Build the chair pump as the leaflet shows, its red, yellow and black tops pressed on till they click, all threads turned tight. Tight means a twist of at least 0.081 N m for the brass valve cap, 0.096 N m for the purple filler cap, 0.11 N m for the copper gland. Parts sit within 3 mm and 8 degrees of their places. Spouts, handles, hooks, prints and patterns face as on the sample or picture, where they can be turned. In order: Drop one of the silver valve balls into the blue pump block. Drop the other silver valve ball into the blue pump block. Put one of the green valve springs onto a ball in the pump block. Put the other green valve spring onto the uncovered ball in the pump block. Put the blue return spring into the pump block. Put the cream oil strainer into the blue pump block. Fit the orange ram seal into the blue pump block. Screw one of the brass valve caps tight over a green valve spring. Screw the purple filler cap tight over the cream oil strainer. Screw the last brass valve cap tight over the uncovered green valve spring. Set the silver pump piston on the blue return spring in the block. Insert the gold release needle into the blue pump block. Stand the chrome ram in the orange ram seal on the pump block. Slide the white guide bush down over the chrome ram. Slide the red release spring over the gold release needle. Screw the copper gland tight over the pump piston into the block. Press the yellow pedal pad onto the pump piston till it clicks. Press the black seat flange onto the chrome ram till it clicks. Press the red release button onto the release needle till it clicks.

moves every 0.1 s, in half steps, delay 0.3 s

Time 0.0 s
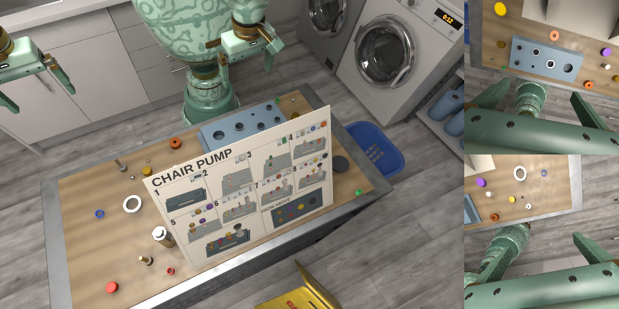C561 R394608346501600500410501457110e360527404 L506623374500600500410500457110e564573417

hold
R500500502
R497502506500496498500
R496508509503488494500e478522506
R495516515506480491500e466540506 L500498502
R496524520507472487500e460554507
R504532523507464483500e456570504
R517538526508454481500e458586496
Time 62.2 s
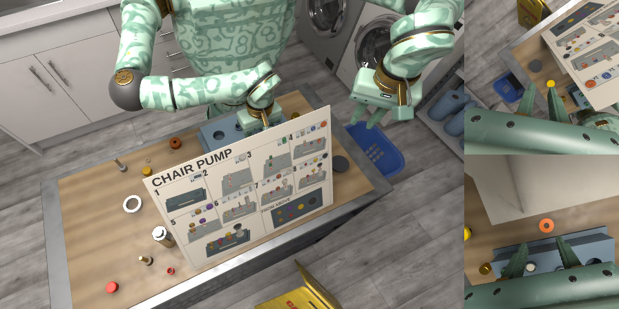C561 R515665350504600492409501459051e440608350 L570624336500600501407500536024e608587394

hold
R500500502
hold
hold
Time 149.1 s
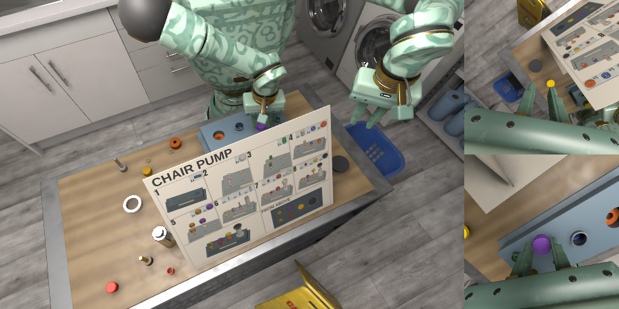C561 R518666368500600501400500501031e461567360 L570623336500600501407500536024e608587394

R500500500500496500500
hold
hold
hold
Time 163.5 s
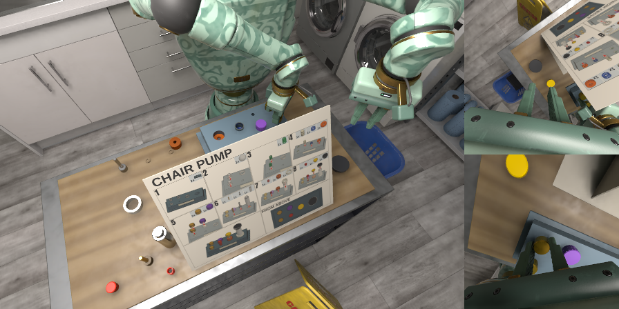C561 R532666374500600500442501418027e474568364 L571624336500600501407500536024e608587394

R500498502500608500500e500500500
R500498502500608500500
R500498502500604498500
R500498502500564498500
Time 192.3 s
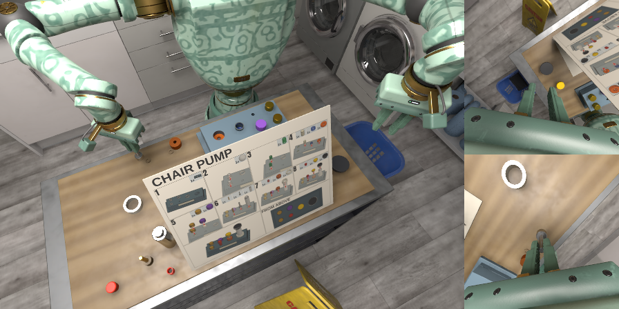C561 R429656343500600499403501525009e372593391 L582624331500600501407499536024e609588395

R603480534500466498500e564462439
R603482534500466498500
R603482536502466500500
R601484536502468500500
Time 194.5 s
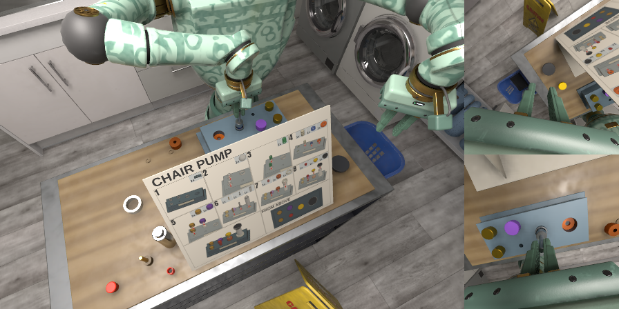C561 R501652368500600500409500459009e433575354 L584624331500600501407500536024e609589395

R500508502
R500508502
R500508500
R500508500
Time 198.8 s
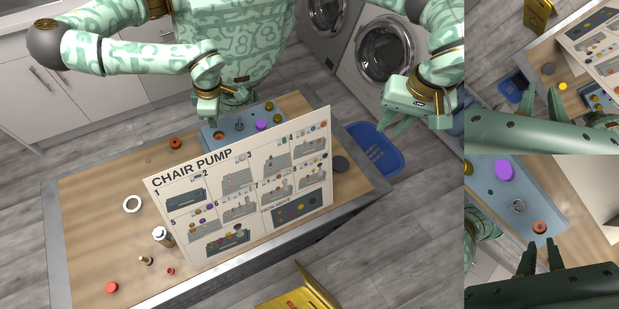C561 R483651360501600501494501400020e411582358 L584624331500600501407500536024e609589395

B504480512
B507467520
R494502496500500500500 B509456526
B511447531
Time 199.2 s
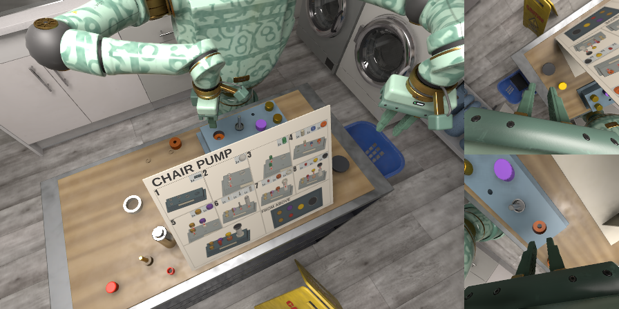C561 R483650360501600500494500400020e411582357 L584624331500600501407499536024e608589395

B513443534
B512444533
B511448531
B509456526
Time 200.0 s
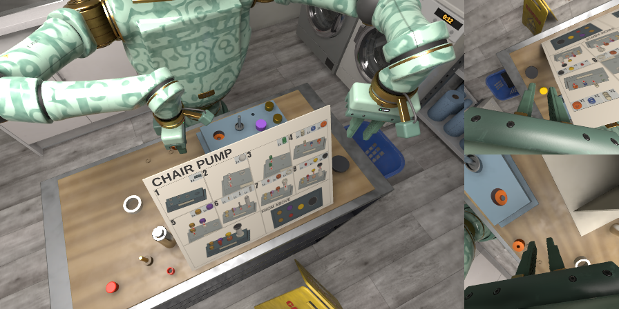C561 R462651339501600500512500401020e392582324 L566624328500600501402500519024e580589396

hold
hold
hold
hold
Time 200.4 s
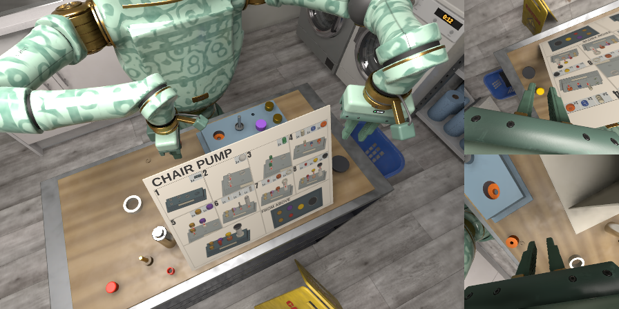C561 R460651336501600500514500401020e390582320 L564624327500600501401500517024e577589395

R502498502
hold
hold
R484498487
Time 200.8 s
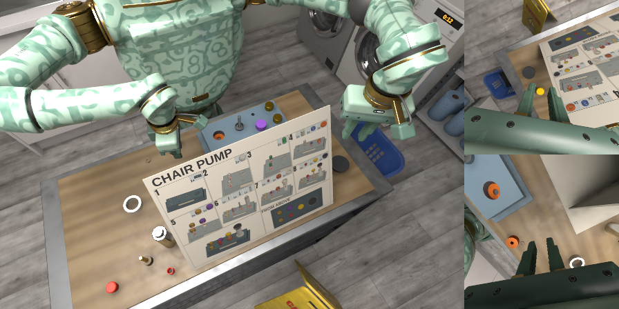C561 R460651336501600500514500401020e390582320 L564624327500600501401500517024e577589395

R468498471
R450498456
R438496442500500500506
R429496434
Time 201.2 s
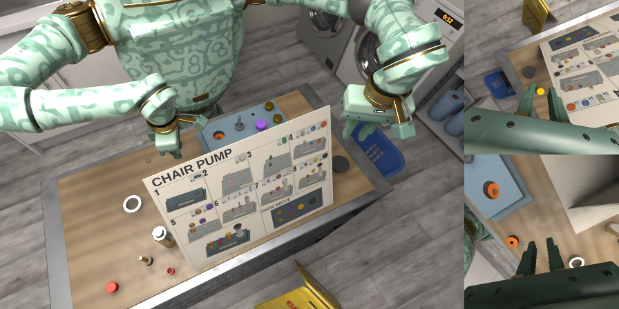C561 R459650335500600500514500401020e388582320 L564624327500600501401500517024e577589395

R428496432
R432496430500498502500
R437498427
R446498421
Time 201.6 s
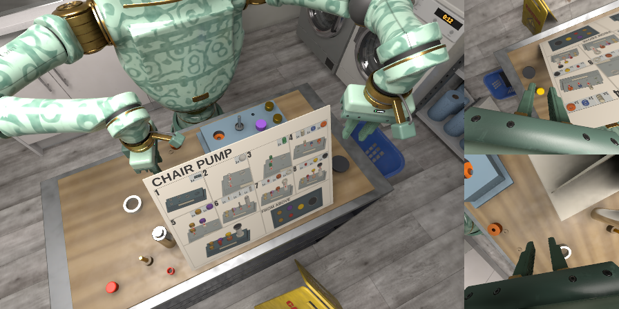C561 R446650322501600500514500401026e373586324 L564624327500600501401500517024e577589395

R459498414
R484500412498498500500
R512504413
R532508412
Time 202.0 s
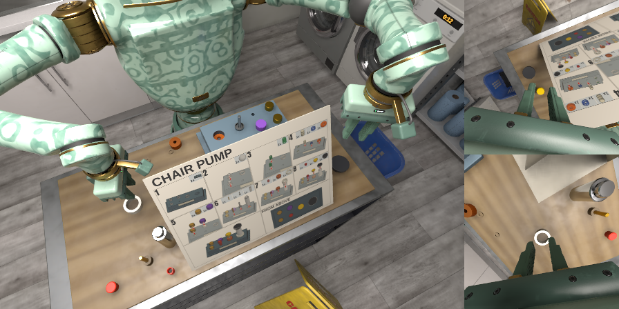C561 R432649306501600501515501401026e363589329 L564624327500600501401500517024e577589395

R540514411
R541522417
R538530429498498500500
R525536455
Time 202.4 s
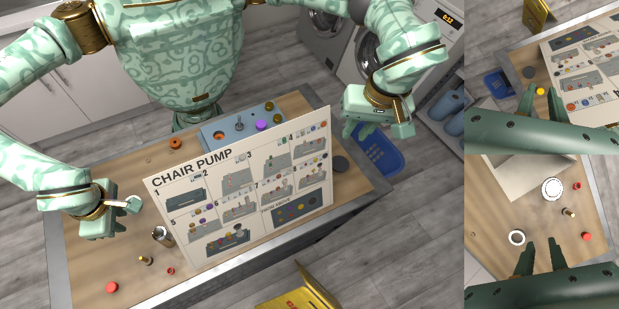C561 R433650286501600501515501401026e371591325 L564624327500600501401500517024e577589395

R515534480
R507520495
hold
hold
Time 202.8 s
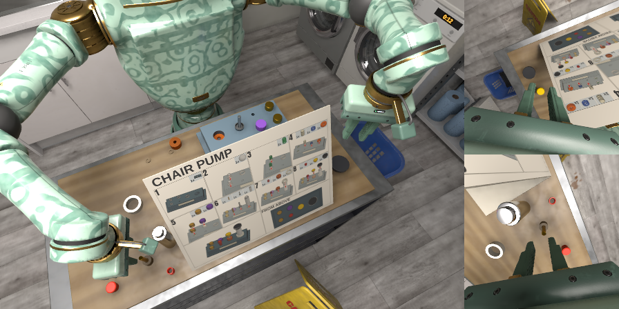C561 R440657271501600501516501401026e386595319 L564624327500600501401500517024e577589395

hold
hold
R500510502
R500524502
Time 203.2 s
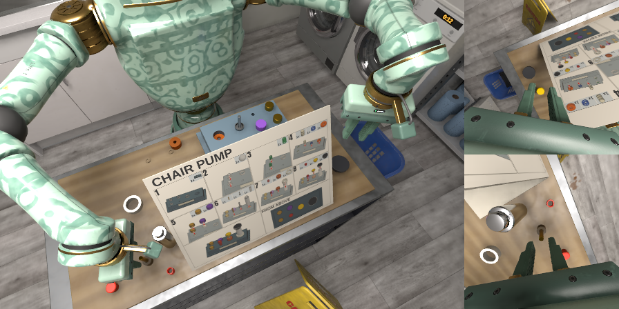C561 R441660270501600500516500401026e387597319 L564624327500600501401500517024e577589395

R500532502e507506497
R502532502e504510499
R502526500e504512499
R500520500e504510499
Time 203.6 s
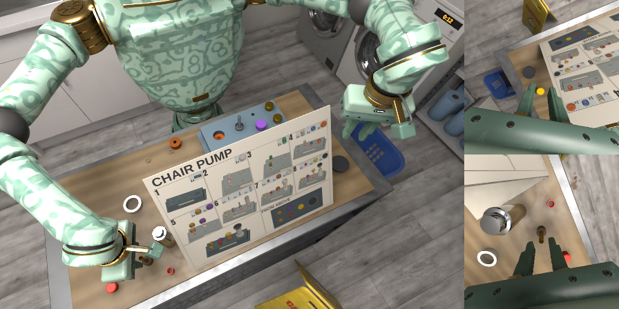C561 R441663270501600500516500401026e387598319 L564624327500600501401500517024e577589395

R498508502
R500502502
hold
R500498500500500502481
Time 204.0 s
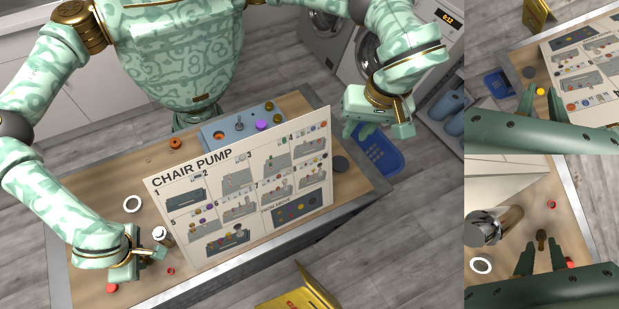C561 R441669270501600500516500401026e388600318 L564624327500600501401500517024e577589395

R500498502
hold
hold
hold
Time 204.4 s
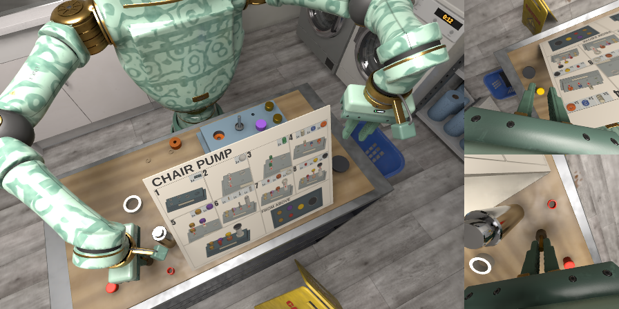C561 R441669270500600500516500401009e388600318 L564624327500600501401500517024e577589395

hold
R500488500
R500476500
R500468502
R500466502
R500462502
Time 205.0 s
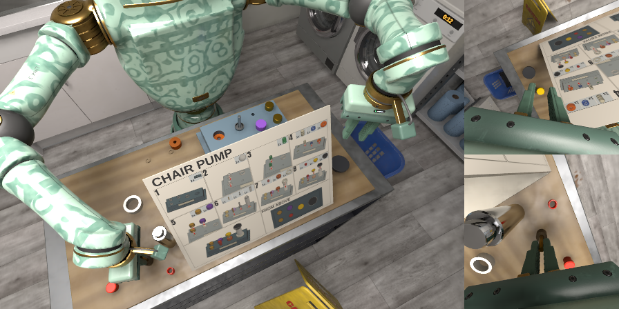C561 R441668270500600500516500401008e388600318 L564624327500600501401500517024e577589395

R499452504
R498432510
R497412520
R494406538500502500500
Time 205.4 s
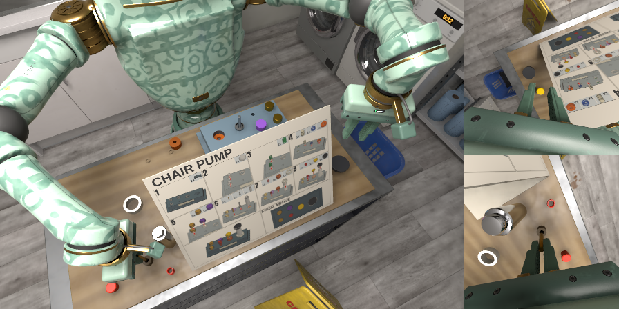C561 R441661270500600500516500401008e387596319 L564624327500600501401500517024e577589395

R493412554
R493428570502504500500
R492442586502504500500
R501456597502504500500
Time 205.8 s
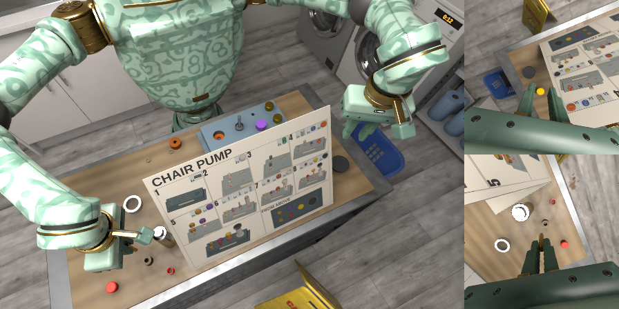C561 R440643275501600500516499401008e383588321 L564624327500600501401500517024e577589395

R510468601502506500500e475468520
R524478601502506500500e492464515
R537486599502506500500
R550494595502506500500
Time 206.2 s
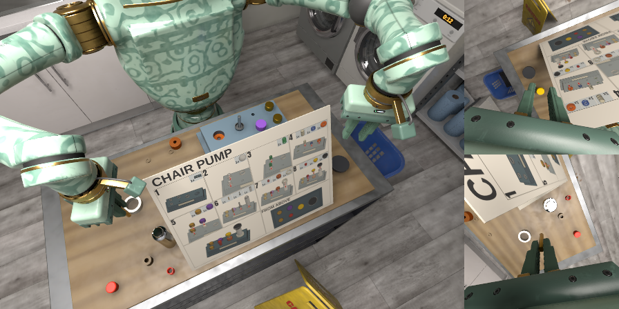C561 R439630293501600499513499401008e374580325 L564624327500600501401500517024e577589395

R559500590502506500500
R565502587502506500500
R570506584502506500500
R572508580502506498500
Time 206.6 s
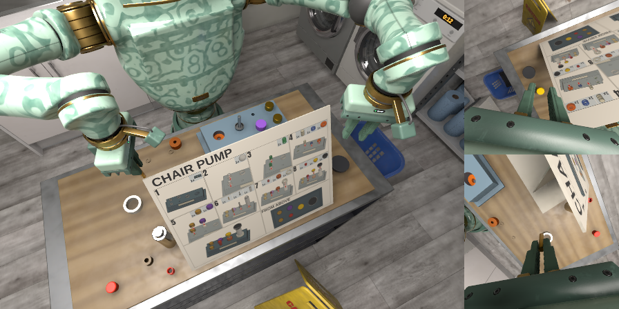C561 R446627314500600499509499400008e375573327 L564624327500600501401500517024e577589395

R574508581502506498500
R575510579502506498500
R577512577500506498500
R577512575500506498500
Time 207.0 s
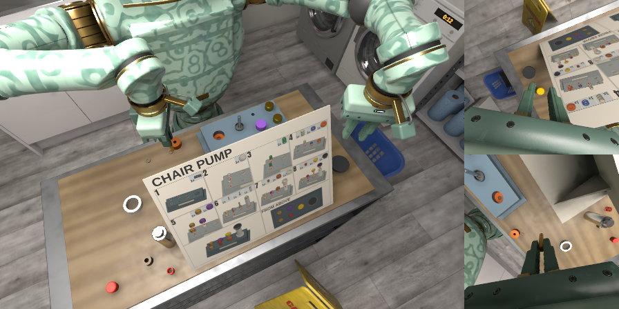C561 R461628332499600500504500400008e390566325 L564624327500600501401500517024e577589395

R579512575502506498500
R579512575502506498500
R579514573500506498500
R579520573500506498500
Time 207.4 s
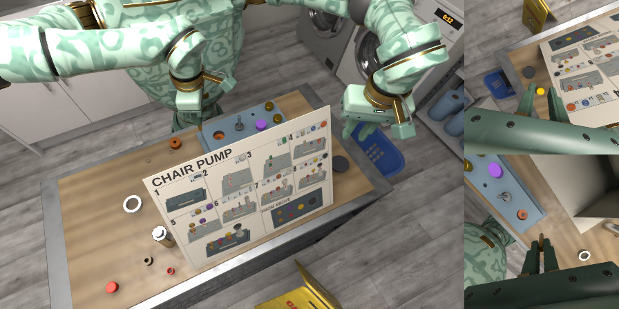C561 R477630349499600500499500400008e410561326 L564624327500600501401500517024e577589395

R578526571500506498500
R574534567
R571546564502504498500
R558562554502504498500
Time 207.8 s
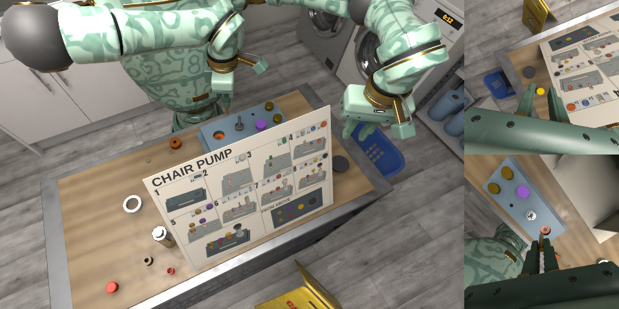C561 R494634364499600500494500400008e433560333 L564624327500600501401500517024e577589395

R544572541500504498500
R525564524
R511548510
R503526505
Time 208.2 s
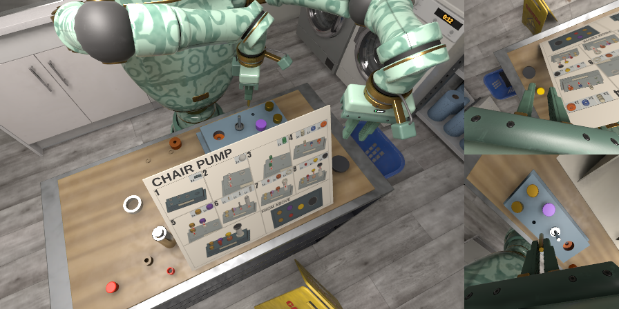C561 R509644377499600500491500400008e451566341 L564624327500600501401500517024e577589395

R500508502
hold
hold
R500500500
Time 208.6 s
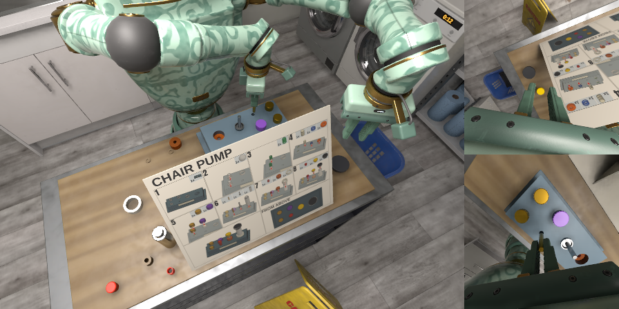C561 R513655380499600500490500401008e457572343 L564624327500600501401500517024e577589395

R500504500
R500508500
R498508502
R498508502
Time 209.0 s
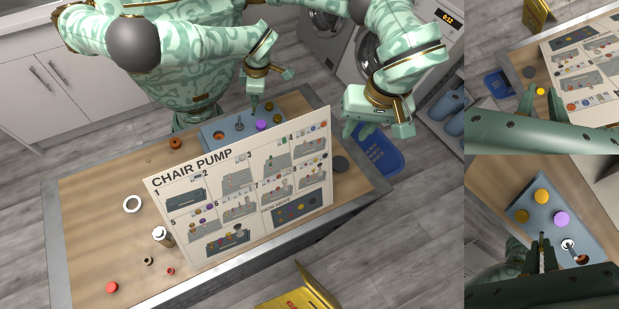C561 R513655381499600500490500400008e457572343 L564624327500600501401500517024e577589395

R500508502
R500510500
R500510500
R500510502
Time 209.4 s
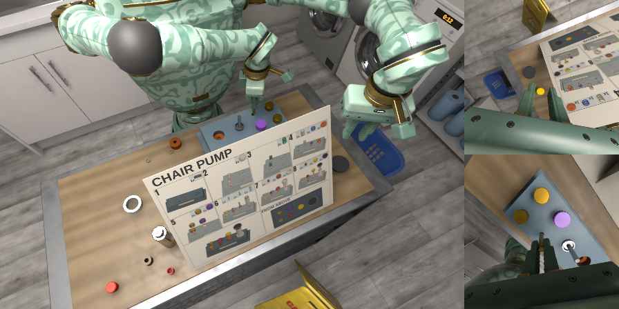C561 R512657381499600500490500400008e458573343 L564624327500600501401500517024e577589395

R500510502
R502510500
R502508500
R502508500
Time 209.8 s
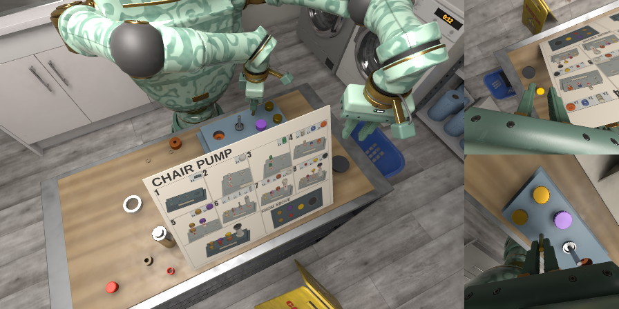C561 R512659381499600500490500400008e458575343 L564624327500600501401500517024e577589395

R502508500
R502508500
R502510500
R502510500
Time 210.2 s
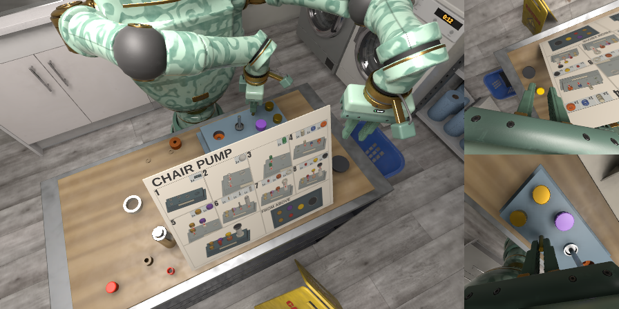C561 R512662381499600501490500401008e459576343 L564624327500600501401500517024e577589395

hold
hold
R502500500500500498511
hold
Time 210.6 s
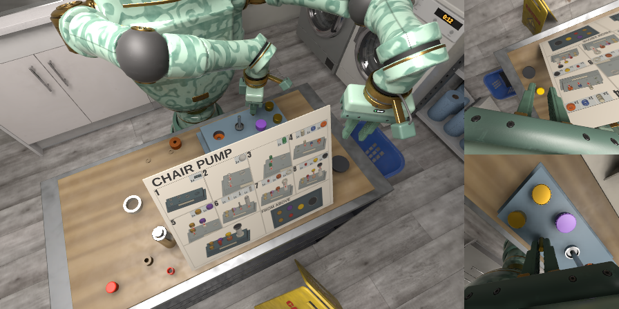C561 R512664381499600500490500400008e459577343 L564624327500600501401500517024e577589395

hold
hold
hold
hold
